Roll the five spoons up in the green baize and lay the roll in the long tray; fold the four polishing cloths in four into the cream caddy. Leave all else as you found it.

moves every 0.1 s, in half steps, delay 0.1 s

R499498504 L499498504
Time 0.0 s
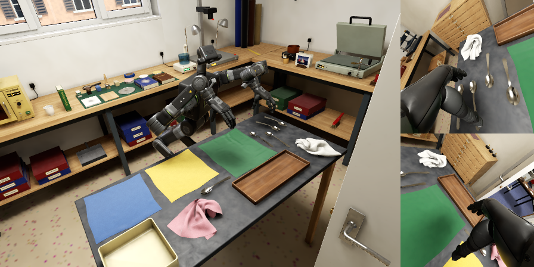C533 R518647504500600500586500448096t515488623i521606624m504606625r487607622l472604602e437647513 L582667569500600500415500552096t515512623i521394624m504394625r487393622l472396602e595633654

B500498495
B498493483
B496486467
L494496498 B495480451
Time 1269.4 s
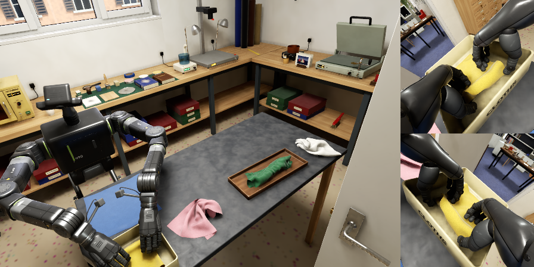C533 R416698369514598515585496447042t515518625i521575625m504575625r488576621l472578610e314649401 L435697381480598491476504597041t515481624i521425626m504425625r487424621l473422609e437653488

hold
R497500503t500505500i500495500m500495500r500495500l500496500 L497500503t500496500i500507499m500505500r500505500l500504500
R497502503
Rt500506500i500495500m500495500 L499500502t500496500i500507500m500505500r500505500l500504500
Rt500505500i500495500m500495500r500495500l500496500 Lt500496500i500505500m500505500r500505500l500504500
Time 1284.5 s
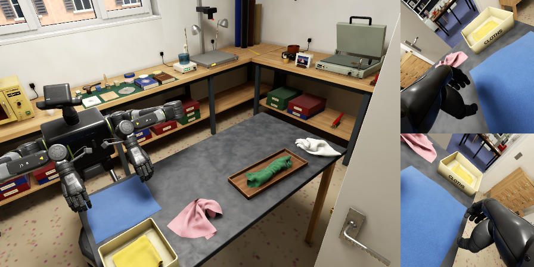C533 R371679418503600497559496419048t515516624i521578625m504579625r487579622l472581609e286631400 L420679452502600497441503581047t515485624i521422626m504422625r488421622l473419609e456640533

R497510501 L499510502497502501500
R495524502503502499500e497508497 L499524502
R495534502503504497500e498512495 L500536500497504503500
R493546502504506495500 L500546500499506504500
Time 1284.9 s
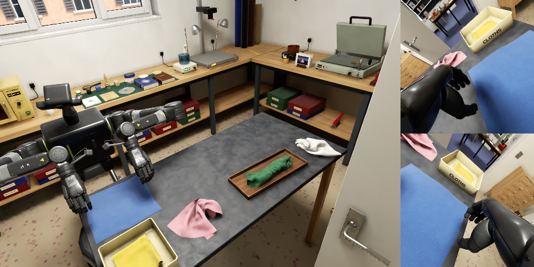C533 R371682418503600498558496419048t515516624i521578625m504579625r487579622l472581609e286632399 L420682452501600496442504581047t515485624i521422626m504422625r488421622l473419609e457642534

R493552502502506494500 L499552502498506506500e505528515
R494548500501504496500 L499548502497504503500e503520514
R493544502501504498500 L499542502497504503500
R496534500501502498500 L499534502
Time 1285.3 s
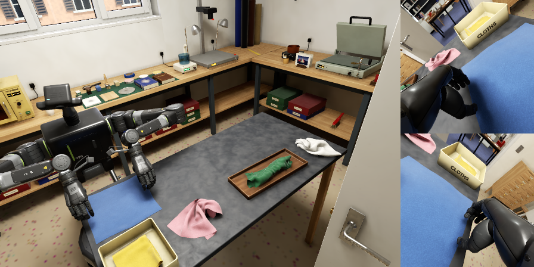C533 R370692418506600499555496417048t515516624i521578625m504579625r487579622l472581609e285637398 L420692451498600494445504583047t515485624i521422626m504422625r488421622l473419609e458647537

R497530503 L499530502
R499522502 L498524499
R499518502 L498518499
R500512500 L497512501
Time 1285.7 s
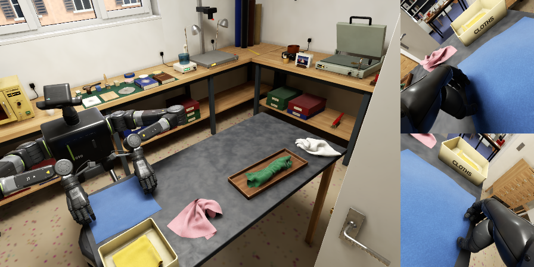C533 R370698418506600500555496416048t515516624i521578625m504579625r487579622l472581609e286641397 L421698451497600494446504584047t515485624i521422626m504422625r488421622l473419609e458650537

R497508501 L499506502
R497502501
hold
hold
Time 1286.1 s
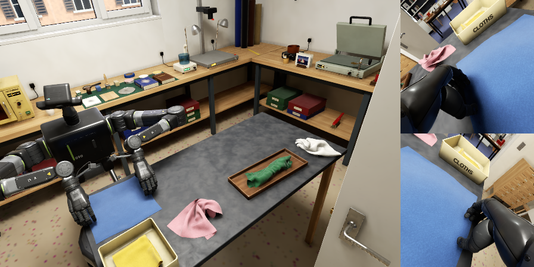C533 R370699418506600499555496416048t515516624i521578625m504579625r487579622l472581609e286642397 L421700451497600494445504584047t515485624i521422626m504422625r488421622l473419609e458651537

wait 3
R500498500
hold
hold
R497498501
hold
L497500501
R499502502 L497502501
R500506500 L497506501
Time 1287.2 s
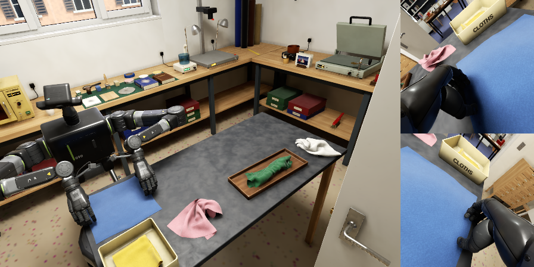C533 R370699418506600499555496416048t515516624i521578625m504579625r487579622l472581609e286642397 L421700451497600494445504584047t515485624i521422626m504422625r488421622l473419609e458652537

R500508500 L497508501
hold
R498508499
L500508500
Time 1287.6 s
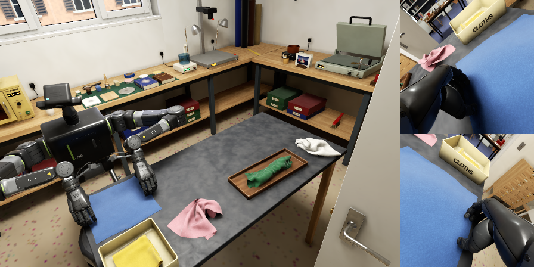C533 R370700418506600500555496416048t514516624i521578625m504579625r487579622l472581609e286642397 L420700451497600494445504584047t514484624i521422626m504422625r488421622l473419609e458652537

Rt501500501
Lt501501501
Rt501503501i500497500m500497500r500497500l500498500 Lt501498501i500503500m500502501r500503500l500503500
R497506501t501509500i500491500m500492500r500491500l500492500 Lt501492500i500509500m500508500r500509500l500509500
Rt500512500i500488500m500488500r500488500l500489500 L499506502t501488500i500512500m500512500r500512500l500512500
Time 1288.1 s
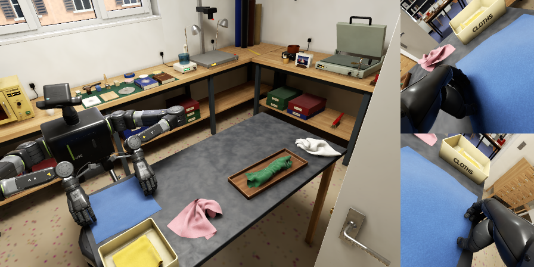C533 R370700418506600500555497416046t515516625i521577625m504577625r487578622l472580609e286642397 L420700451497600494446503584046t514484625i521424626m504423625r488422622l473421609e458652537

R500506500t500503500i500498500m500498500r500494500l500494500 Lt501497500i500501500m500502500r500506500l500506500
R501504498t501511498i500496499m500498499r500495500l500495500 Lt502485497i500506498m500503499r500505500l500504500
Rt500502500i500497500m500498500l500498500 L501504498t503473492i500513496m500506498r500505500l500504500
Rt500504500r500497500l500497500 L500504500t504464487i499520494m500511497
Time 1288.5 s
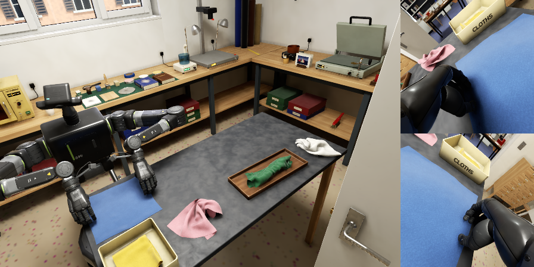C533 R370700418506600500555497416031t515525624i521569625m504571625r487568622l472570609e286642397 L420700451497600494446503584028t515474623i521432625m504430625r488432622l472430609e458652537

Rt500502501m500496501 Lt503474490
Rt501507499i500496499m500499500r500496500l500495500 L497502501t501486494i500510497m500507498r500504500l500505500
Rt502521494i499489497m500495498r500495500l500495500 L497504501t501491496i500508498m500505499r500504500l500505500
R497506501t503530489i499483495m500492497r500495500l500494500 Lt500497499i500506499m500503500r500504500l500505500
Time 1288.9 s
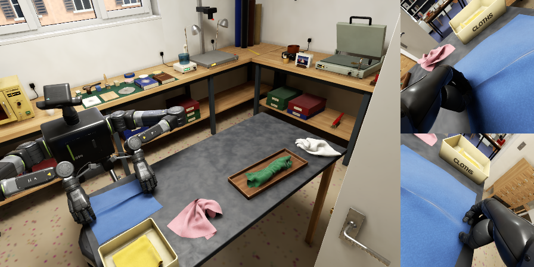C533 R370700418506600500555496416021t515529624i521564625m504567625r487564622l472566609e286642397 L420701451497600494445504584000t517454619i521441623m504439623r488438622l472436609e458652537

Rt502520493i499489497m500493498 Lt499501501i500504500m500501501r500504500l500504500
Rt500505499i500496499m500497500r500497500l500497500 L499504502t499504503i500502501m500500502
R497502501t500499501i500497500r500497500l500497500 L499506502t499506503i500501501m500499502
R498504499t500497502i500498500m500500501r500496500l500497500 Lt499506503r500502500l500502500
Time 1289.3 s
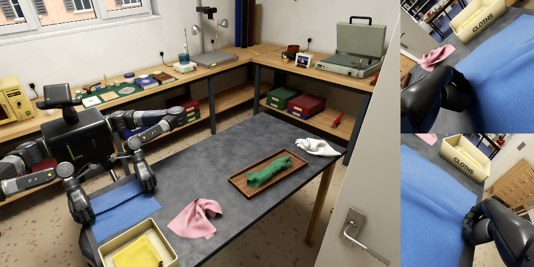C533 R370701418506600499555496416000t516544620i520558624m504560623r487560622l473561609e286643397 L421701451498600493445504584001t516458621i521442624m504441623r488442622l472441609e458652537

R500506500t500495502l500497500 Lt499505502m500500501r500503500l500502500
Rt500495502i500499500r500497500 L497506503t499504502i500499501
Rt500495502i501501501m500501502l500498500 Lt499505502
Rt499494502m500502502 Ll500501500
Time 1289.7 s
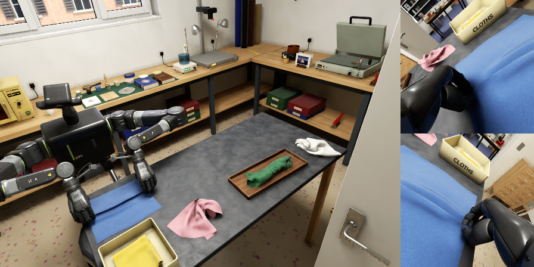C533 R370701418507600499555495416002t516541622i520556624m504559623r487556622l473558609e287643397 L421700451498600493445504584003t516461622i521443625m504441624r488445622l472443609e458652537

Lm500500501r500501500l500502500
Rr500499500l500499500
L499506502
R497506503t499495502
Lr500501500
hold
R497506501m500501501 L499504504
Rl500499500
hold
Rr500499500
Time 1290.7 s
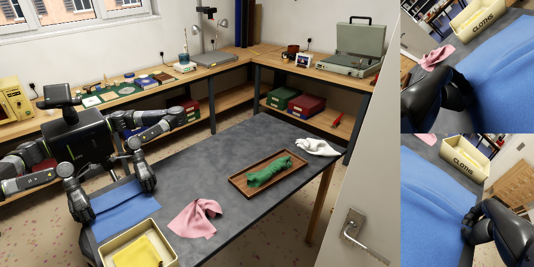C533 R370700418507600499555496416004t516539623i521557625m504559624r487554622l473556609e286643397 L420700451498600494446504584004t515462623i521443625m504442624r488447622l472445609e458652537

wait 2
Rt500502499i499496499m500499500 Lt500496499i500504499m500502500
R497504503t501514495i499491497m500496499 Lt502485495i500510497m500505499
Rt503525488i499485493m500493497 Lt503474488i499515494m500508498
Rt504526486i499485493m500493497 Lt504472486i499516493m500508497r500501500l500501500
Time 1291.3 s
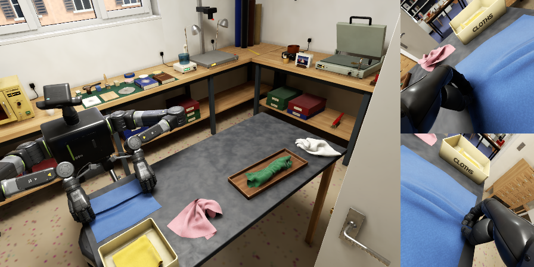C533 R370701418507600499555496416000t516542622i521555624m504557623r487553622l473556609e286643397 L420700451498600494446504584000t516459623i521445625m504445624r488447622l472445609e458652537

Rt504526487i499484493m500493498r500499500l500499500 Lt503473486i499517493m501507497r500502500l500502500
Lt504473486m501506498
R498504499t504525487i500483493 Li500518493r500502500l501502500
Rt504526487i499481493m501494498r500498500l500498500 Lt504472485i500518492
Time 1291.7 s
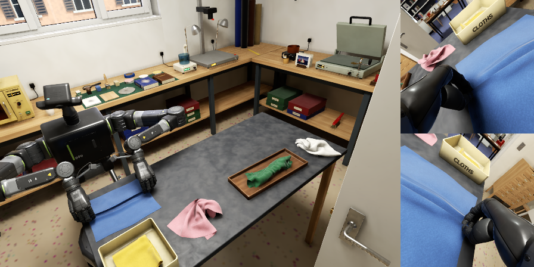C533 R370701418507600499555496416000t515544622i521556625m504554623r487553622l473555609e286643397 L420700451497600494446504584000t516457622i520445625m505447624r488449622l472446609e458652537

Li498519492m500507497r500502500l500502500
Rm501494498l500498500 Ll500502500
Rt504526486i497481492m500493497r500498500l500498500 Li491515493
R497504501 Lt502474486i492516493
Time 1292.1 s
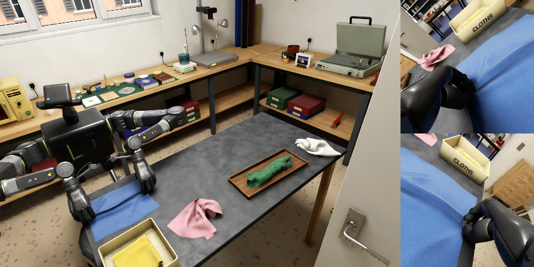C533 R370700418507600499555495416000t515545622i522554625m504554624r487551622l473553610e286643397 L420700451497600494446504584000t517455622i527447625m504449623r488451622l472448609e458652537

Li494517492r500501500
Rt505527486m501493497r500499500l500499500 Li497519491
Ri499480491 Lm501506497l500501500
Li501521491
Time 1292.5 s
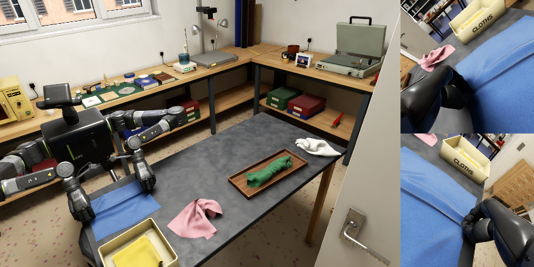C533 R370700418507600499555496416000t514545622i520554626m503553624r487549622l473551610e286643397 L420700451497600493446504584000t516454622i524445626m504448624r488451622l472449609e458652537

Rt505527485m501492497r500499500l500499500 Lt503474486i496520491m501507497
Li494519492
Li495519491
Rt505528485 Li497520491m500507497r500501500
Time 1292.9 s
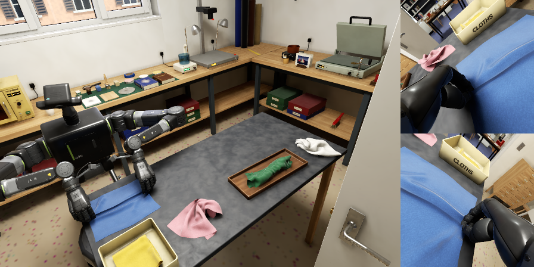C533 R370700418507600499555496416000t515545622i522554626m503553624r487548622l473550610e286643397 L420700451497600493445504584000t517455622i525446626m505449624r488452622l472450609e458652537

Lt503473485
hold
L499506502
Rm502492496
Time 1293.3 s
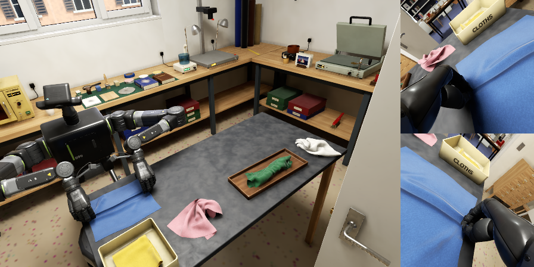C533 R370700418507600499555495416000t515545622i522554626m503553624r487548622l473550610e286643397 L420700451497600493446504584000t514454622i519445626m504449624r488452622l472450609e458652537

hold
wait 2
R497502501 L501502503
R499496502 L499498502
R499490502 L500490500
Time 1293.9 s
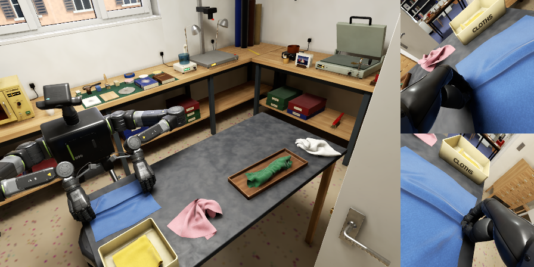C533 R370700418507600499555496416000t515545622i522554626m504553625r487548622l473550610e286643397 L420700451497600493446504584000t514454622i519445626m504449624r488452622l472450609e458652537

R499482502 L497482501
R499476502 L497476501
R499476502502500501500 L496474500
R499476502 L496476499
